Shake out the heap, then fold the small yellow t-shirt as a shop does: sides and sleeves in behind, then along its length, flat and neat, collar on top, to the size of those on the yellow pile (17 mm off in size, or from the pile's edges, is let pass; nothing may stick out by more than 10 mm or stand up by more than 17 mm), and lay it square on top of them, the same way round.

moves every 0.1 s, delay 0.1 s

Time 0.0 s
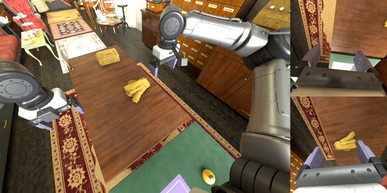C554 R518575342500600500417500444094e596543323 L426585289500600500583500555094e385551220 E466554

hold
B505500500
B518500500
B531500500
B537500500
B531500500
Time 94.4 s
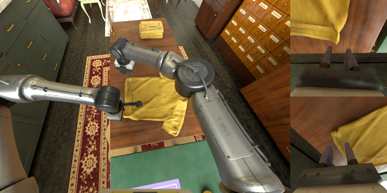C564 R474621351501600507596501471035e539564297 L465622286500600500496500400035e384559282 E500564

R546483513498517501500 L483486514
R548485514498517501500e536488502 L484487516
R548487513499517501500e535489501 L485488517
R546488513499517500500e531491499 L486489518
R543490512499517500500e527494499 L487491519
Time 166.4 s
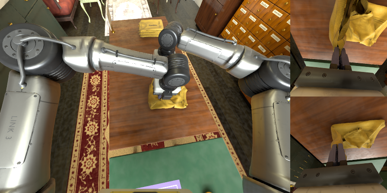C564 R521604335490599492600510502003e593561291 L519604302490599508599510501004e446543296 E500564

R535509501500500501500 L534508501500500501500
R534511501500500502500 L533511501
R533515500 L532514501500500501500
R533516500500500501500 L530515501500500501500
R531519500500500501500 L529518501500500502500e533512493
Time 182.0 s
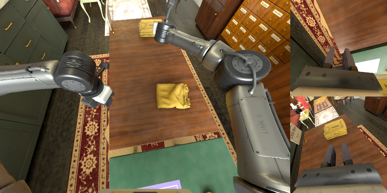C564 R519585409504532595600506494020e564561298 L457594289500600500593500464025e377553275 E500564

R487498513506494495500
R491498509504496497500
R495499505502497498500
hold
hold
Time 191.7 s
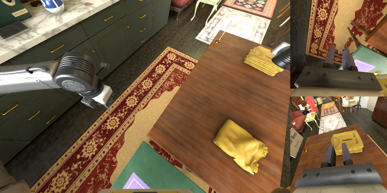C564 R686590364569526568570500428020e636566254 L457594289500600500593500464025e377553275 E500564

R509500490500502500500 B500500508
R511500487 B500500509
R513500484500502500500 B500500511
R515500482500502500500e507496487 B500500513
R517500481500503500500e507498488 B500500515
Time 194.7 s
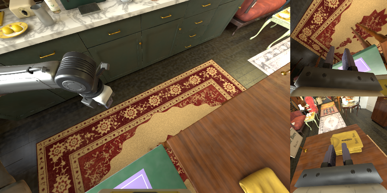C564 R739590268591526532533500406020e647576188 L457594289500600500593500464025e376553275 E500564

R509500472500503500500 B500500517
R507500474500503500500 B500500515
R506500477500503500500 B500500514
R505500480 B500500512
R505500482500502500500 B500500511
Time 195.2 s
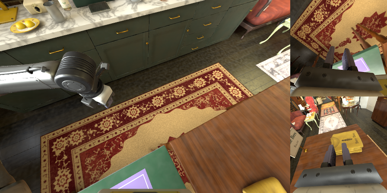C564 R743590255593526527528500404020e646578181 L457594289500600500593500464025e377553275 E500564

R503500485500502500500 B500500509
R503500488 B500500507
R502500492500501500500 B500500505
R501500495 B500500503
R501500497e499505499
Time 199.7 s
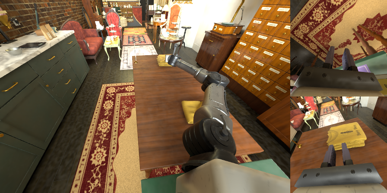C545 R554595472503526597600500497020e594584357 L435599208500600500561500579025e425558127 E426545

hold
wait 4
R499502505501500500500
R497504511502500500500
R495506518503501500500
R494508522504501500500
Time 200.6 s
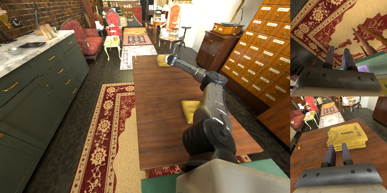C545 R553597477503524597600500497020e590584359 L435599208500600500561500579025e425558127 E426545

R494509524505501500500
R495510524505500500500
R495511524505500500500
R494512524505501500500
R494513523
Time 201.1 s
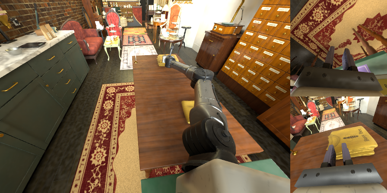C545 R551602489504515599600500496020e574582367 L435599208500600500561500579025e425558127 E426545

R495512522
R498509518
R497506513
R497505507500500500500
hold
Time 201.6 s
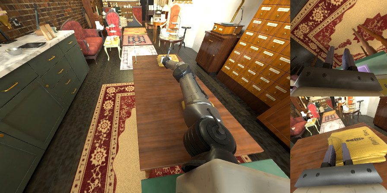C545 R549606497504514599600500496020e552580372 L434599208500600500561500579025e425558127 E426545

hold
hold
hold
hold
R500501499
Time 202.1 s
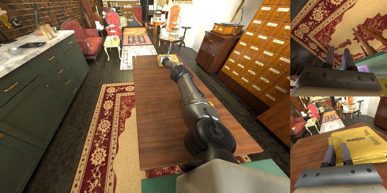C545 R549606497504514599600500496020e552581372 L434599208500600500561500579025e425558127 E426545

R500502499
R500502500
R500502501
R500503500
R500503500
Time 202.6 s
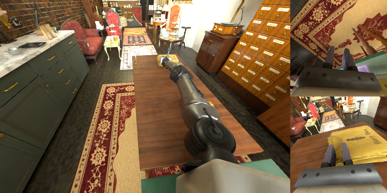C545 R549607497504514599600500496020e551581372 L434599208500600500561500579025e425558127 E426545

R500502500
R500502500
R500502500
R500503500e501505499
Re502505499
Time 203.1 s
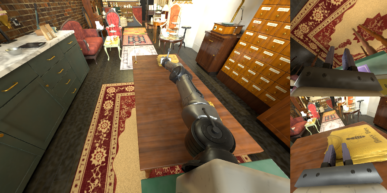C545 R549609497504514599600500496020e551583372 L434599208500600500561500579025e425558127 E426545

R501503500
R500502500
R499502500
R499502500
R500503500
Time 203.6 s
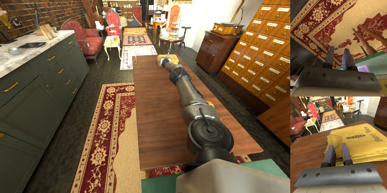C545 R549610497504514599600500496020e550584372 L434600208500600500561500579025e425558127 E426545

R500503500
R500503500
R500500500
hold
hold
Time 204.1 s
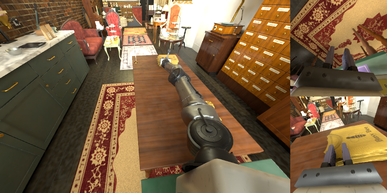C545 R549610497504514599600500496020e550585372 L434600208500600500561500579025e425559127 E426545

hold
hold
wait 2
R499501499
hold
R500502500
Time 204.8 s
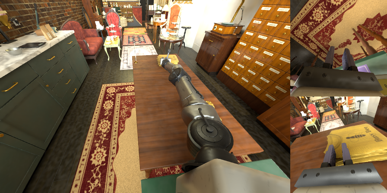C545 R549610497504514599600500496020e550585372 L434600208500600500561500579025e425558127 E426545

R500502500
hold
R500502499
hold
R500501498
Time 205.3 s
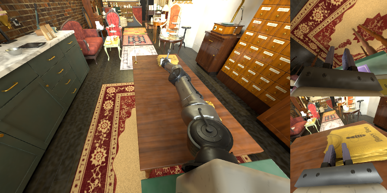C545 R549611497504513599600500496020e550585372 L435600208500600500561500579025e425559127 E426545

R499501497
R500501496
R500501497
R500501497
R500502497
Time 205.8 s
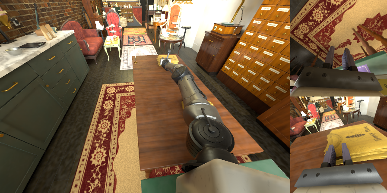C545 R548611496504513599600500496020e554582372 L435600208500600500561500579025e425559127 E426545

R500502497
R500501498
hold
hold
R498498498500500500480
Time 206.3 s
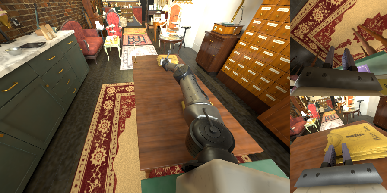C545 R549611495504514599600500496020e556581372 L435600208500600500561500579025e425559127 E426545

R495495497
R491493496499500500500
R487493496499499500500
R482496497500498500500
R480499499500498500500
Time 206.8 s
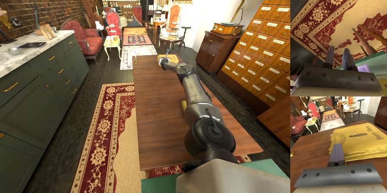C545 R544608494503514599600500497000e560579371 L435600208500600500561500579025e425558127 E426545

R477501499500497500500
R477501500
R479502501500498500500
R482504502500497500500
R487508503
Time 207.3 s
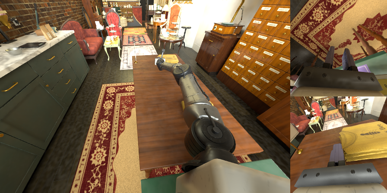C545 R533609494499514599600500501000e553580372 L434600208500600500561500579025e425558127 E426545

R490511504
R493512505
R496510504
R498506502
hold
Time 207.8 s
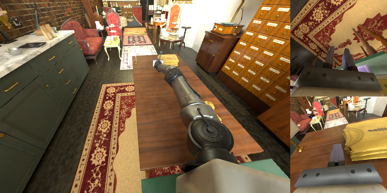C545 R529614496498514599600500502000e543586372 L434599208500600500561500579025e425558127 E426545

hold
hold
hold
R501500500
R503500500
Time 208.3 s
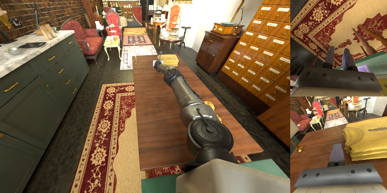C545 R529614496498514599600500502000e543586372 L434600208500600500561500579025e425559127 E426545

R505500501
R504500501
R503500500
R503500500
R504500500
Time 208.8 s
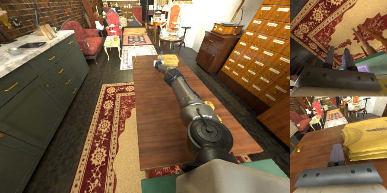C545 R532614496498514599600500502000e544586372 L434600208500600500561500579025e425559127 E426545

R503500500
R504500500
R504500500
R504500500
R503500500
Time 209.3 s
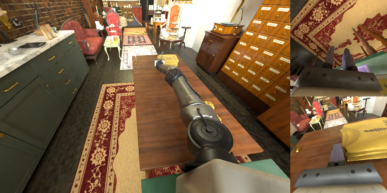C545 R533614496498514599600500502000e545586372 L434600208500600500561500579025e425559127 E426545

R503500501
R504500501
R504500500
R504500500
R504500500
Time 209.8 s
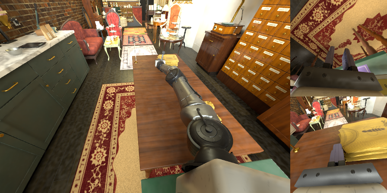C545 R535614496498514599600500502000e546586372 L434600208500600500561500579025e425558127 E426545

R504500500
R504500500
R504500500
R504500501
R504500501
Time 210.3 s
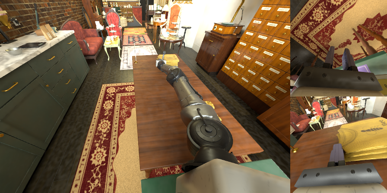C545 R537614496498514599600500502000e547586372 L434600208500600500561500579025e425559127 E426545

R503500500
R504500500
hold
hold
hold
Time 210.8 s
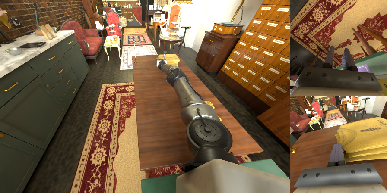C545 R539614496498514599600500502000e547586372 L435600208500600500561500579025e425558127 E426545

hold
hold
R499498500
R497497500
R496495499
R496494499
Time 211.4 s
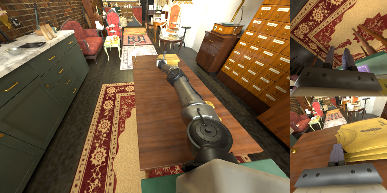C545 R538613496498514599600500502000e547585372 L435600208500600500561500579025e425558127 E426545

R499491500
R501490501
R503490502
R504492502
R507495501500501500500
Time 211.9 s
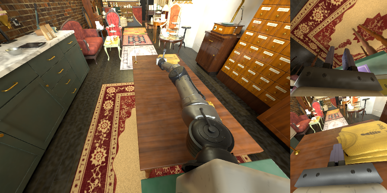C545 R538609497498514599600500502000e549583372 L435600208500600500561500579025e425559127 E426545

R510498501500502500500
R513500501500503500500
R514500501
R513501501501502500500
R511501501501503500500
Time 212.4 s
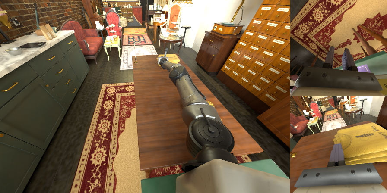C545 R543608497501514599600500499000e550583372 L434600208500600500561500579025e425559127 E426545

R507502501
R503503501
R501504500500501500500
R500505500
hold
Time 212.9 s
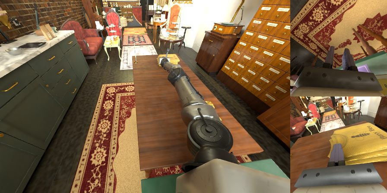C545 R546609497504513599600500496000e548586372 L434600208500600500561500579025e425558127 E426545

hold
hold
hold
R500501500
R500502500
R500503499
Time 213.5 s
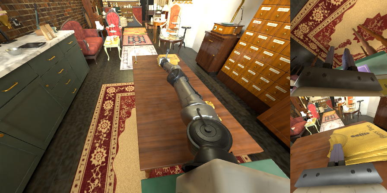C545 R546610498505513599600500495000e547587372 L435600208500600500561500579025e425558127 E426545

hold
hold
R500502500
hold
hold
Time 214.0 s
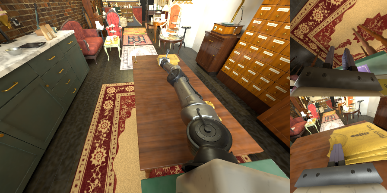C545 R546611498505513599600500495000e546588372 L435600208500600500561500579025e425559127 E426545

hold
R500502500
hold
R499503499
R500502499
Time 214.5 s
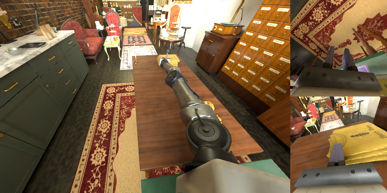C545 R546611498505513599600500495000e545589372 L434600208500600500561500579025e425559127 E426545

hold
hold
hold
R499502498
R499502496
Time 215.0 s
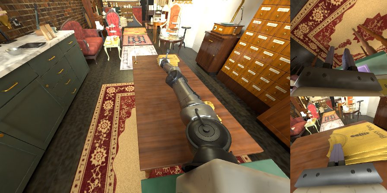C545 R546611498505513599600500495000e546588372 L434600208500600500561500579025e425559127 E426545

R500502495
R500501495
R500501495
R499501496
R499501496
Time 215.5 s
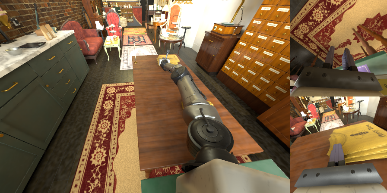C545 R546611496505513599600500495000e554582372 L434600208500600500561500579025e425559127 E426545

R500501496
R500501495
R500502495
hold
hold
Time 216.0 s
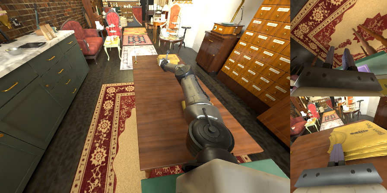C545 R546611494505513599600500495000e558581371 L435600208500600500561500579025e425558127 E426545

hold
hold
R496500499499499500500
R491501498499498500500
R487502497500497500500
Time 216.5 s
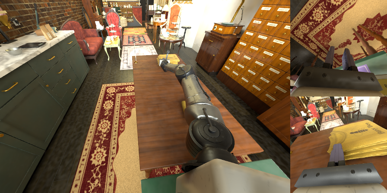C545 R545611493504514599600500496000e559580371 L435600208500600500561500579025e425558127 E426545

R485502497500496500500
R484503498500496500500
R484503501500497500500
R486504506
R489503509
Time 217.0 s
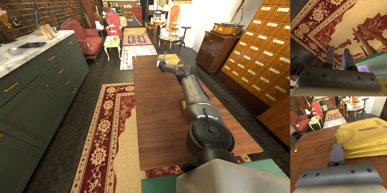C545 R537613493498514599600500502000e554582372 L435600208500600500561500579025e425558127 E426545

R495501511
R500500509
hold
R501501501
hold
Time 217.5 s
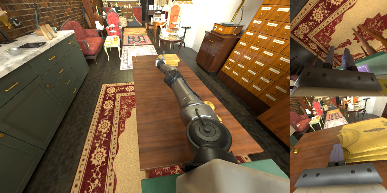C545 R536614497498514599600500502000e543589372 L434599208500600500561500579025e425558127 E426545

hold
R502500500
R504500501
R506500501
R505500500
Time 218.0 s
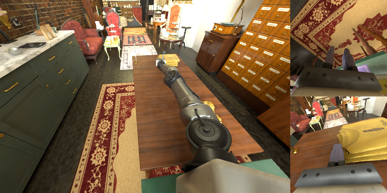C545 R537613497498514599600500502000e541591371 L435600208500600500561500579025e425558127 E426545

R506499499
R506499498
R506500497
R505501496
R504501496
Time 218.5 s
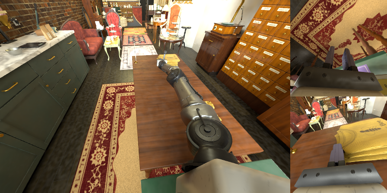C545 R540613496498514599600500502000e549585372 L435600208500600500561500579025e425559127 E426545

R505500496
R505500497
R506500497
R505500497
R505499497
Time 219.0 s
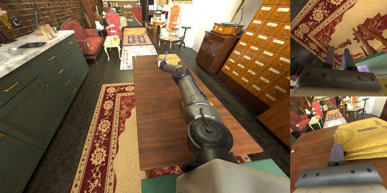C545 R542614494498514599600500502000e556582372 L434600208500600500561500579025e425559127 E426545

R505500497
R505500497
R505500497
R505500497
R506500497
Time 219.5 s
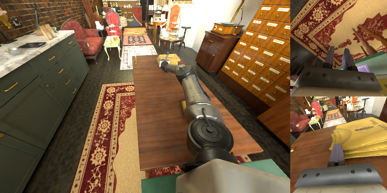C545 R545613493498514599600500502000e561581371 L434600208500600500561500579025e425559127 E426545

R505500497
R504500499
hold
hold
hold
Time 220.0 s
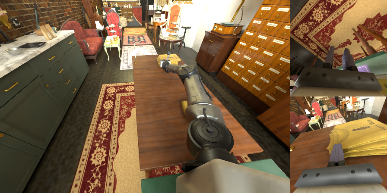C545 R547613492498514599600500502000e562580371 L435600208500600500561500579025e425558127 E426545

R498500498500502500540
R497500496500504500540
R495499495500506501540
R494500494500508501540
R494500494500509500540
